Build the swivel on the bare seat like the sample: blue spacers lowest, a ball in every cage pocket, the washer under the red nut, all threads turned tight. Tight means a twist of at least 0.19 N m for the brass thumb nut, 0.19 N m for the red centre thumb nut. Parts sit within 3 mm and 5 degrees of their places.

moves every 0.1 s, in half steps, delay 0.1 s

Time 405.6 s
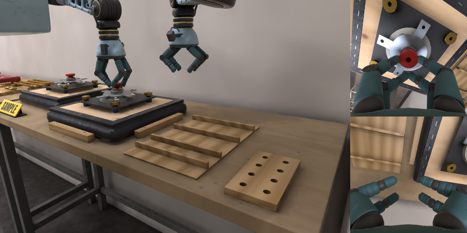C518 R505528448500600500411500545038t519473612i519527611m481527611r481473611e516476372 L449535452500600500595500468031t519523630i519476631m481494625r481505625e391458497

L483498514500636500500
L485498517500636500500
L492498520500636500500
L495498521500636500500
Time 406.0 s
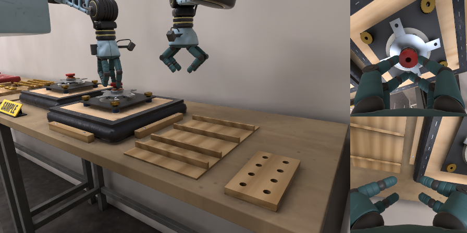C518 R505528448500600500411500545038t519473612i519527611m481527611r481473611e516477372 L446535455499600500528500404031t519523630i519476631m481494625r481505625e388456498

L500498522500636500500t500479492i500533485m500512494r500488494
L505498521500636500500
L510498518500636500500
L513498515500636500500
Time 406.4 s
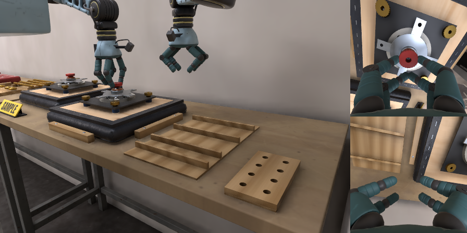C518 R505528448500600500411500545038t519473612i519527611m481527611r481473611e516477372 L446535458499600501454500411031t519523630i519476631m481494625r481505625e386456499

L517498510500636500500e511498495
Re499502503 L519498506500636500500e514496495
L518498502500636500500e516500491
L518498497500628500500e514500493
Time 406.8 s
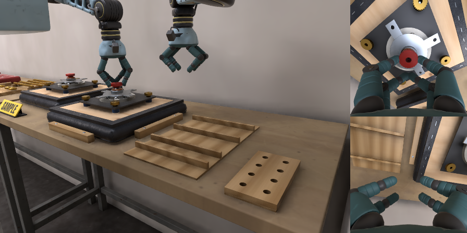C518 R505528448500600500411500545038t519473612i519527611m481527611r481473611e516476372 L449535461500600501403500476031t519523630i519476631m481494625r481505625e388455498

L512498496500590500500e510502493
hold
hold
hold
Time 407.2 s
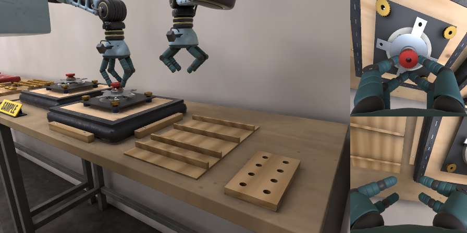C518 R505528448500600501411500545038t519473612i519527611m481527611r481473611e516477372 L452535461500600501407500536031t519523630i519476631m481494625r481505625e389455497

hold
hold
hold
L496498498498486501500t500489497i500518494m500506497r500494497
L494498499498464501500t500499500i500499500m500501500r500501500
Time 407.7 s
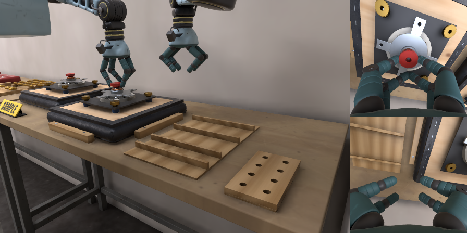C518 R505528448500600500411500545038t519473612i519527611m481527611r481473611e516478372 L452535461500600501407500536031t519523630i519476631m481494625r481505625e389455497

L487496499500426500500t500502500i500498500m500498500r500502500
L482496498500394500500t500504500i500496500m500496500r500504500
L478498496500374500500t500508500i500492500m500485503r500514503
L477500494500366500500t500508500i500494500m500482504r500518504
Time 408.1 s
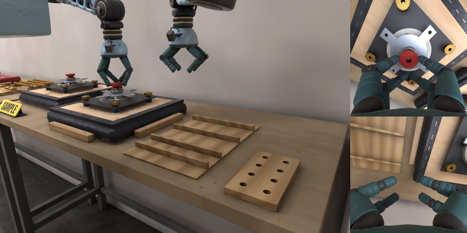C518 R505528448500600500411500545038t519473612i519527611m481527611r481473611e516478372 L449535460500600500403500477039t519528631i519472631m481490626r481510626e388455498

L479500490500364500500t500503500i500497500m500482504r500517504e494492502
L481498486500364500500m500488503r500512503e496492501
L485498481500364500500m500492502r500508502
L488498479500364500500
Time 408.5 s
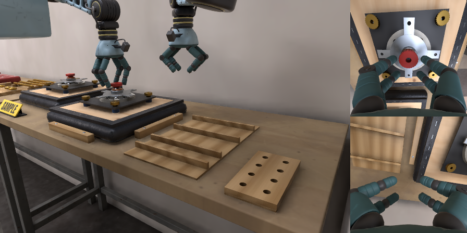C518 R505528448500600500411500545038t519473612i519527611m481527611r481473611e516478372 L446535459500600500445500417046t519531631i519469631m481473630r481526630e387454499

L494500477500364500500
L498500480500364500500
L502500479500366500500m500499500r500501500
L508498480500366500500
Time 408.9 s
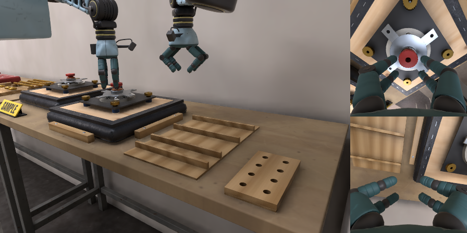C518 R505528448500600500411500545038t519473612i519527611m481527611r481473611e516478372 L446535454499600500537500407046t519531631i519469631m481470631r481530631e388455498

L512498482500364500500
L514498485500364500500
L515500490500364500500
L517500493502366499500
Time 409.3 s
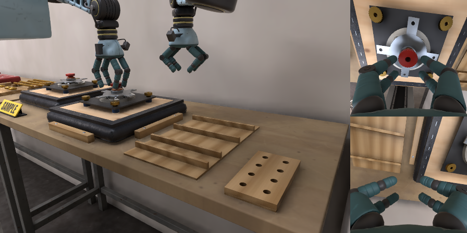C518 R505528448500600500411500545038t519473612i519527611m481527611r481473611e516478373 L448535452499600499590500457046t519531631i519469631m481470631r481530631e391456497

L519500499502364499500e514500493
L518500502500364500500e513498491
Re499496503 L516500509500364500500
L515500511500366500500
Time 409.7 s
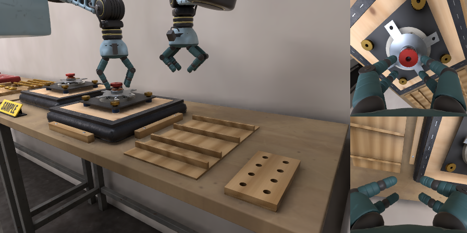C518 R505528448500600500411500545038t519473612i519527611m481527611r481473611e516477372 L452535452500600500591500541046t519531631i519469631m481470631r481530631e393456495

L513496515500366500500
L507500517500366500500
L504498519500364500500
L500498522500364500500
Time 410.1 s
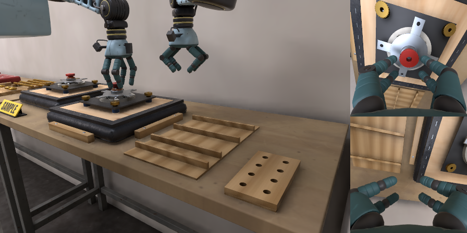C518 R505528448500600500411500545038t519473612i519527611m481527611r481473611e516477372 L455535455500600500529500596046t519531631i519469631m481470631r481530631e394455494

L495498521500364500500
L492500520500372500500
L492500513500412500500
hold
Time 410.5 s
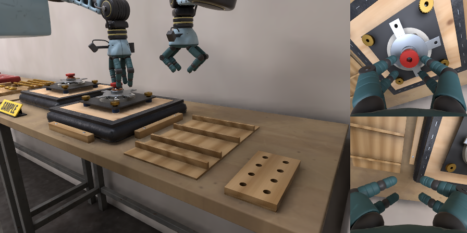C518 R505528448500600500411500545038t519473612i519527611m481527611r481473611e516477372 L454535458500600499450500586046t519531631i519469631m481470631r481530631e392455496

hold
hold
hold
L499498498501516502500t500489500i500512500m500512500r500488500
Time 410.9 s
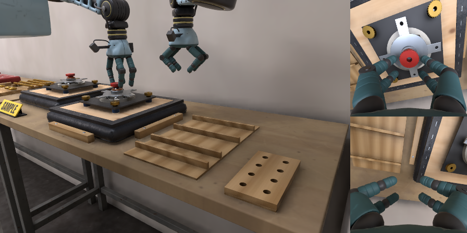C518 R505528448500600500411500545038t519473612i519527611m481527611r481473611e516477372 L454535459500600499441500581046t519531631i519469631m481470631r481530631e392455496

L499498496501536502500
L502500489500572500500t500489500i500512500m500512500r500488500
L502500482500606500500t500498499i500505498m500504498r500496498
L500500478500626500500t500490496i500518493m500513494r500487494
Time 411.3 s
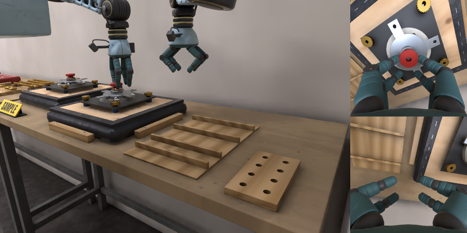C518 R505528448500600500411500545038t519473612i519527611m481527611r481473611e516477372 L454535458499600500468500595033t519524632i519475632m481481631r481519631e393455495

L497500478500634500500t500482492i500529487m500523488r500477488
L492500478500636500500t500480492i500530486m500523488r500477488
L486500480500636500500t500477492i500532486m500518491r500482491
L483498483500634500500i500532485m500513494r500487494
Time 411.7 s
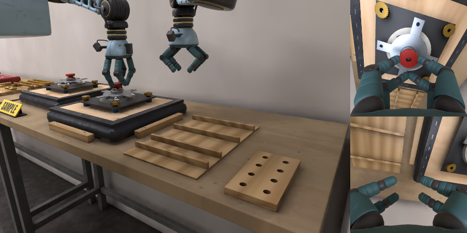C518 R505528448500600500411500545038t519473612i519527611m481527611r481473611e516477372 L454535454499600501549500587030t519523630i519477631m481494624r481506624e394456494

L480498485500634500500
L478498489498636501500e490496507
L477498494498636501500e488494508
L476498500500636500500e489490505
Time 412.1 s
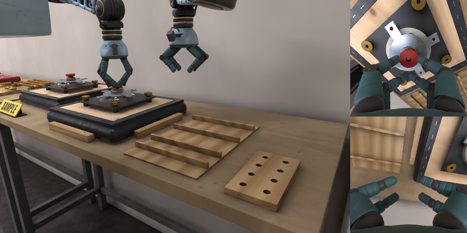C518 R505528448500600500411500545038t519473612i519527611m481527611r481473611e516477372 L451535452499600501598501520030t519523630i519477631m481495625r481506625e394456495

L475500503500634500500
L478498508500634500500
L479498512498634501500
L483498514498636501500
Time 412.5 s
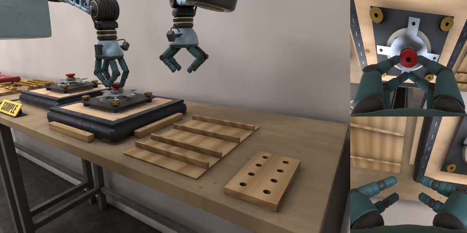C518 R505528448500600501411500545038t519473612i519527611m481527611r481473611e516478372 L447535452500600501580501439030t519523630i519477631m481495625r481506626e391455496

L485500517500636500500
L492500520500636500500e486498507
L495498521500636500500e489492505
L500498522500636500500
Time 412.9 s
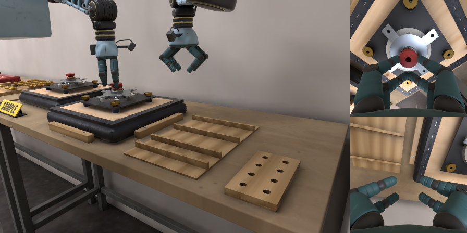C518 R505528448500600500411500545038t519473612i519527611m481527611r481473611e516478372 L445535456500600500506500400030t519523630i519477631m481495625r481506626e387455498

L504500519500636500500
L510500518500634500500
L513498515500634500500
L517498510500636500500
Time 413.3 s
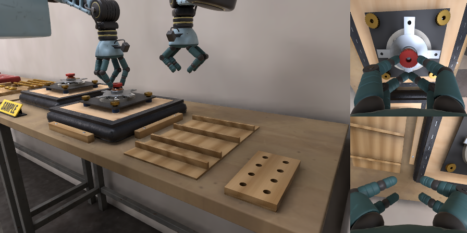C518 R505528448500600500411500545038t519473612i519527611m481527611r481473611e516478372 L447535460500600500429500430030t519523630i519477631m481495625r481506626e386454499

L519500506500636500500
L518500502500636500500
L518498497500628500500e516500491
L512498496500588500500
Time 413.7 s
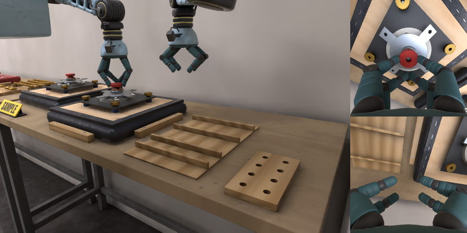C518 R505528448500600500411500545038t519473612i519527611m481527611r481473611e516478372 L450535461500600500400500508030t519523630i519477631m481495625r481506626e388456498

L505498497500544500500
hold
Lt499484495i501525490m500506497r500494497
Lt499491498i501516495m500497501r500502501
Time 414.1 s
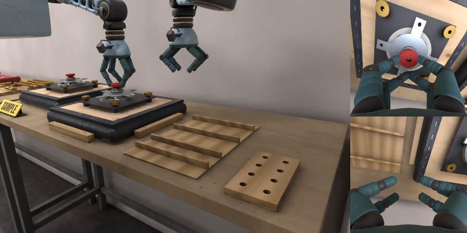C518 R505528448500600500411500545038t519473612i519527611m481527611r481473611e516478372 L452535461500600500407500536030t519523630i519477631m481495625r481506626e389455497

L497498499500496500500t500493499i501512497m500498501
L496500501500484500500t500497499i500504499m500501500r500499500
L491500501500464500500t501500499i500499500m500501499r500500499
L486500500500430500500t501502500i500497500m500499500r500502500
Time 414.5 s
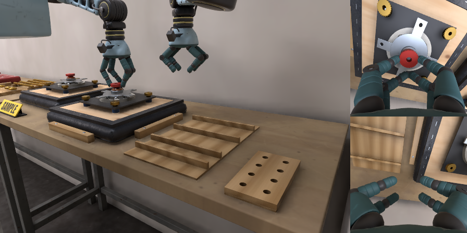C518 R505528448500600500411500545038t519473612i519527611m481527611r481473611e516478372 L452535461500600500405500530032t518524631i519476631m481493626r481507626e389455497

L480500499500398500500t501504500i500495500m500496500r500504500
L479500498502378499500t500509500i500491500m500483503r500517503
L478498493502372499500t499506500i500495500m500481504r500518504
L480498489500372500500t499502500i500498500m500483504r500517504
